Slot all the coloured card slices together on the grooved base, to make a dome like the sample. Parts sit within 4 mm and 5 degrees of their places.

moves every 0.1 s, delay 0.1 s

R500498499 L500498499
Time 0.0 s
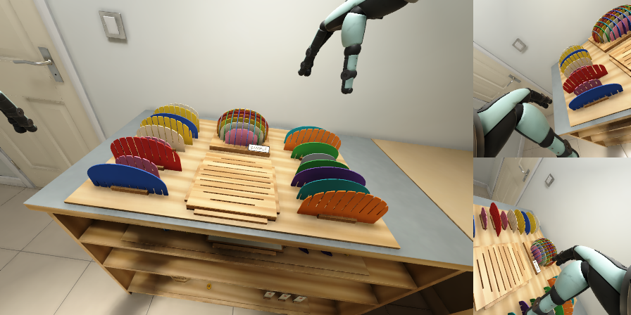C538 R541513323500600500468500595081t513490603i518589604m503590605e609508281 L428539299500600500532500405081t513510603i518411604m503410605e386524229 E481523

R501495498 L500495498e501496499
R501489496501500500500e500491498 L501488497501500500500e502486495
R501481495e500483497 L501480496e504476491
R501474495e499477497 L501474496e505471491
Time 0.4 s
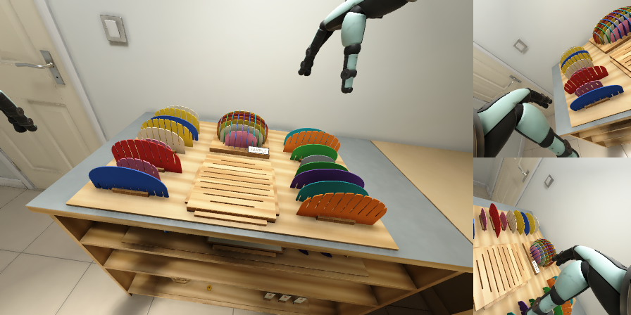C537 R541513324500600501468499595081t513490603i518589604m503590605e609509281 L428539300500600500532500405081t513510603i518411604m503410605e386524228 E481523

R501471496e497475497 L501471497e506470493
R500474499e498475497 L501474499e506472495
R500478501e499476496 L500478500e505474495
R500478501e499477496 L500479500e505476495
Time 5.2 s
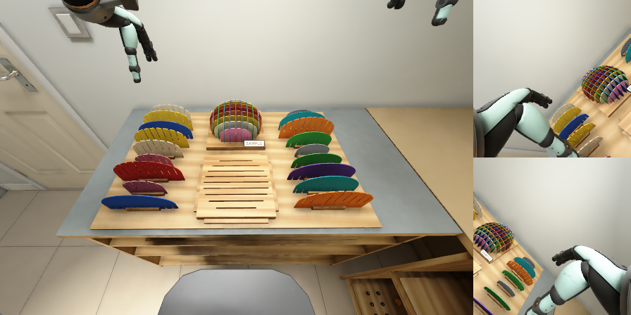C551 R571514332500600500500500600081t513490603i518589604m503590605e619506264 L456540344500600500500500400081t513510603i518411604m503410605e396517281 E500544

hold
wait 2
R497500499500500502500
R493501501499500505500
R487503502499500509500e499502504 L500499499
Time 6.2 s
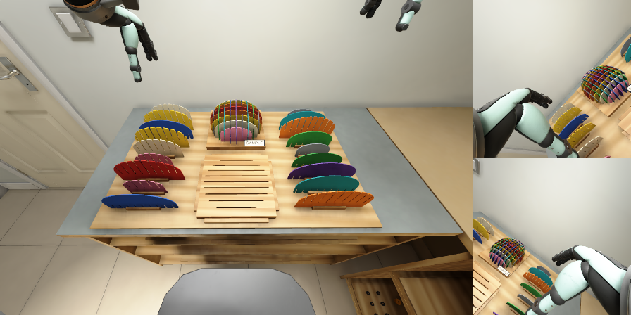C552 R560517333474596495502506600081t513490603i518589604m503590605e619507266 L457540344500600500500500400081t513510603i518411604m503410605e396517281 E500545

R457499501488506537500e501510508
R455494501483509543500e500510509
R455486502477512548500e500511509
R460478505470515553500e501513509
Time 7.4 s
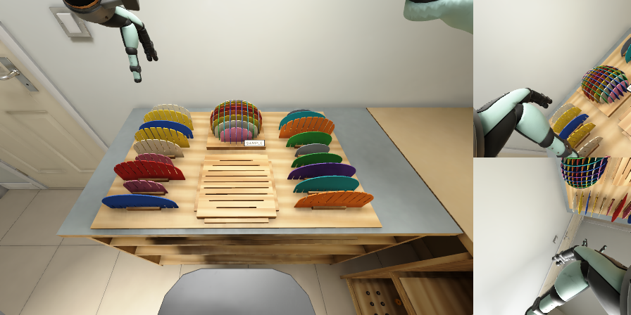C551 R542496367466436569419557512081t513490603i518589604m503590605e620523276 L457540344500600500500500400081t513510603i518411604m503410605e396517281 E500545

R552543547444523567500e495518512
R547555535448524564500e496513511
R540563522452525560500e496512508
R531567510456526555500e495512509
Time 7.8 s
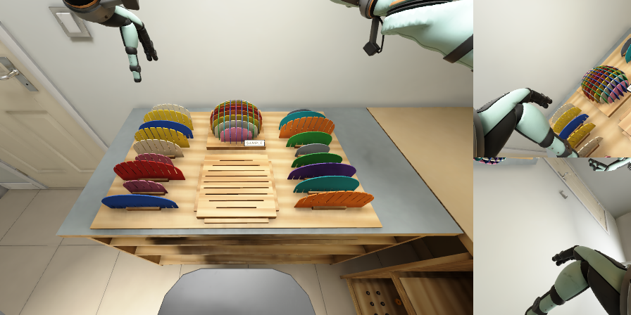C552 R563515386525500597404485524081t513490603i518589604m503590605e619530280 L457540344500600500500500400081t513510603i518411604m503410605e396517281 E500545

R523566500459527550500e495511508
R516561492463526543500e495512508
R510554486467524536500e495512508
R505545483471522529500e495510507
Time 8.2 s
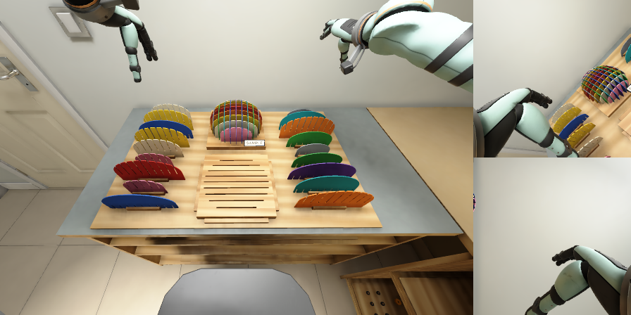C552 R575550385524580555457458580081t513490603i518589604m503590605e617535283 L457540344500600500500500400081t513510603i518411604m503410605e396517281 E500545

R501536482476520523500e496508505
R500528483481517518500e496506505
R499520486485512513500e496505505
R499512490489508508500e497503503
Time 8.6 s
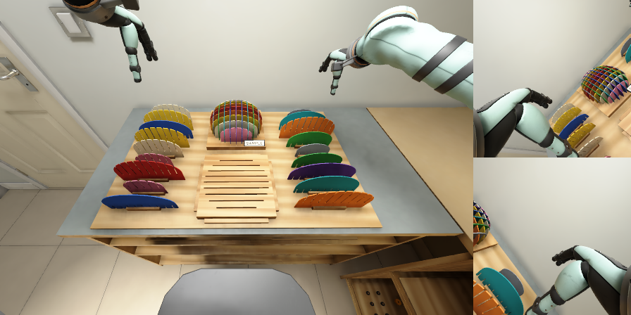C551 R575567377505598520493481598081t513490603i518589604m503590605e617539285 L457540344500600500500500400081t513510603i518411604m503410605e396517281 E500545

R500506494494505504500e498503502
hold
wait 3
R499498498
R499497498
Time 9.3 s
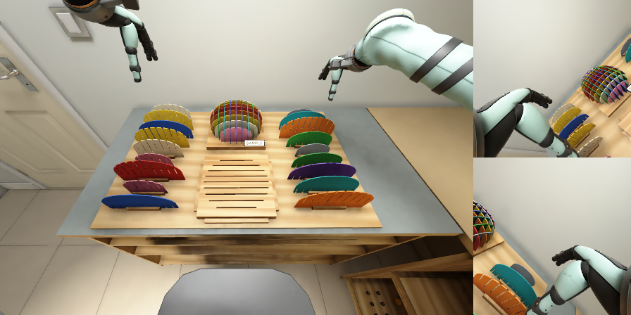C552 R575569375500599512500488599081t513490603i518589604m503590605e616540285 L457540344500600500500500400081t513510603i518411604m503410605e396517281 E500545

hold
hold
hold
R500506498t500505501i500495501m500494500 L496506497t500495501i500505501m500506500
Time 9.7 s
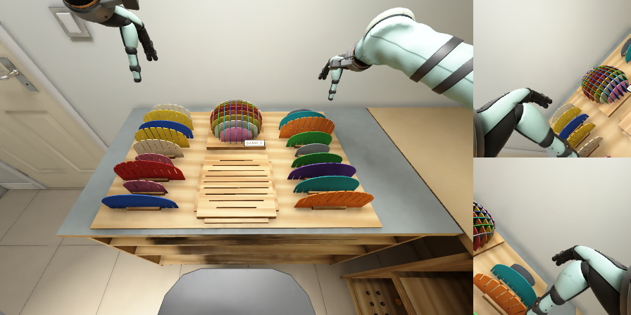C552 R574569375500599512500488599081t513490603i518589604m503590605e616539285 L457540344500600500500500400081t513510603i518411604m503410605e396517281 E500545

R500515498t500511501i500489501m500489500 L492515496501500500500t500489501i500511501m500511500
R500525499t500511501i500487501m500488500 L488525495502500500500t500489501i500513501m500512500
R499531499t500512500i500489500m500488500 L484532494502500500500t500488500i500511500m500512500
R499531498t500511500i500489500m500488500 L480541492503500500500t500489500i500511500m500512500
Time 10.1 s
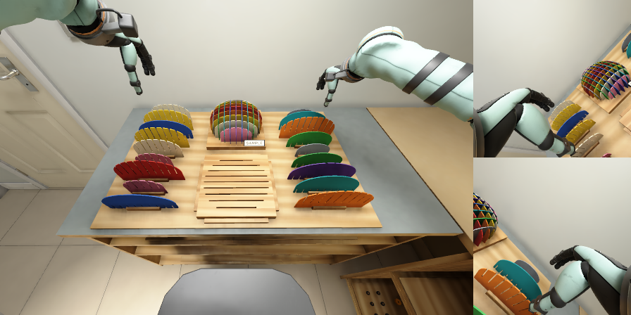C551 R575576375500599512500488599068t513499605i518578606m503580605e617543285 L453547343500600502500502400067t513501605i518422606m504420605e392520278 E500545

R500527498t500512500i500490500m500488500 L477547491504500500500t500489500i500510500m500512500
R500519499t500512500i500489500m500488500 L477549490504500500500t500488500i500511500m500512500
R499512499t500511500i500488500m500488500 L477549491504500500500t500489500i500512500m500512500
R499506498t500510500i500489500m500489500 L478546492503500500500t500490500i500511500m500511500
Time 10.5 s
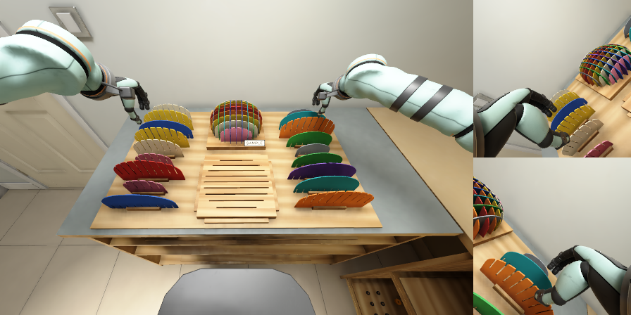C552 R575589375500599512500488599036t513515605i518563606m504563605e617548284 L443570340500600508500508400036t513486605i518437606m504437605e383529270 E500545

Rt500509500m500495500 L481542492503500500500t500491500m500505500
Rt500504500m500496500 L486536494t500496500m500504500
R501498499t500500499i500498499m500499499 L491529496501499500500t500500499i500502500m500501500
Rt500504499i500496499m500497499 L495521497t500496499i500504499m500503499
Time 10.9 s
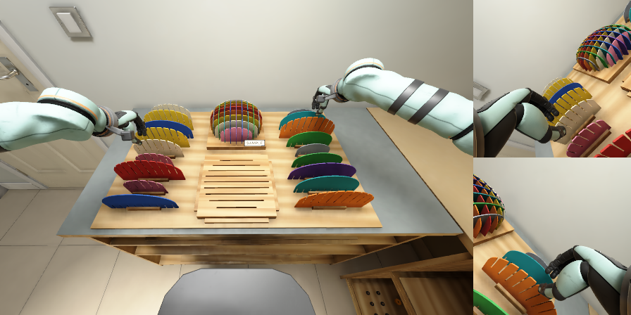C551 R575590375500599512500488599019t513523605i518554606m504555605e618549285 L436588338500599511500511401019t513477605i518446606m504445605e378536263 E500545

Rt500502500i500499500m500499500 L499513498t500498500i500501500m500501500
Rt500503499i500498499 L500505499t500498500i500501500m500501500
Rt501508498i500495498m500497499 Li500498500m500499500
Rt500499500i500502500m500501500 Li500499500
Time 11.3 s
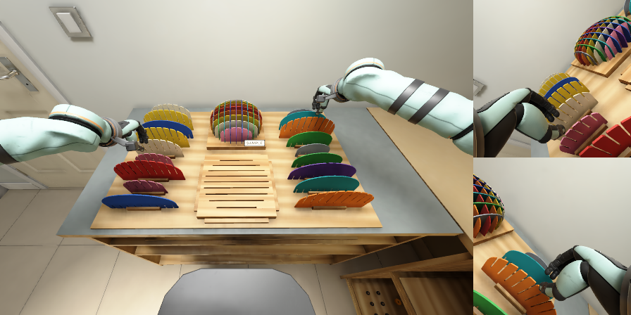C552 R575590375500599512500488599014t513526604i518551604m504553605e617549284 L435594337500599512501512401015t513475604i518448606m504447605e377538262 E500545

Rm500501500
hold
hold
hold
L501497499
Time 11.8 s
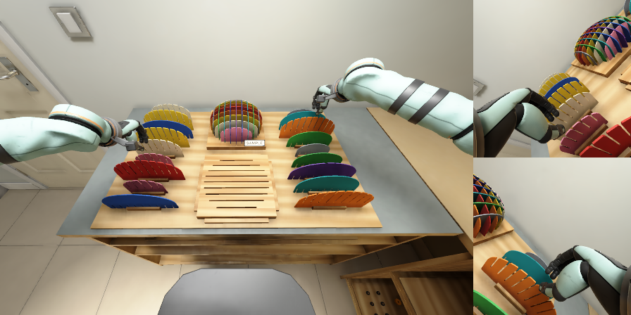C551 R575590375500599512500488599016t513525604i518554605m504554605e617549285 L435594337500599512501512401016t513475604i518446606m504446605e377538262 E500545

hold
hold
hold
L500509499
L500519499501501500500
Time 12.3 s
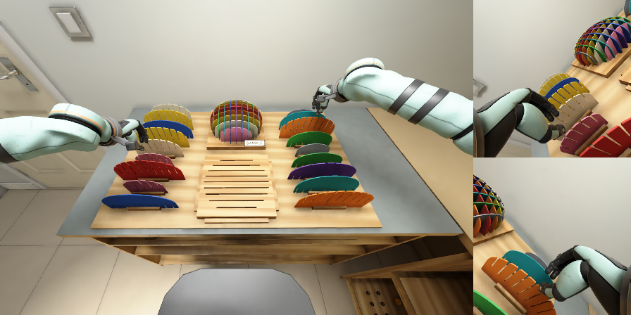C551 R575590375500599512500488599017t513525604i518554605m504554605e617549285 L435593337500599512501512401016t513475604i518446606m504446605e377538262 E500545

L500524499
L500525500
L500519499
L500511499
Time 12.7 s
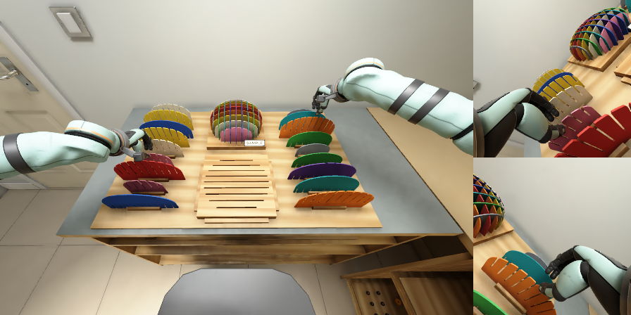C551 R575590375500599512500488599017t513525604i518554605m504554605e617549285 L435604337500599512500512401016t513475604i518446606m504446605e378544264 E500545

L500504499
hold
hold
Lt500495500i500504500m500504500
Lt501487497i500508498m500508497
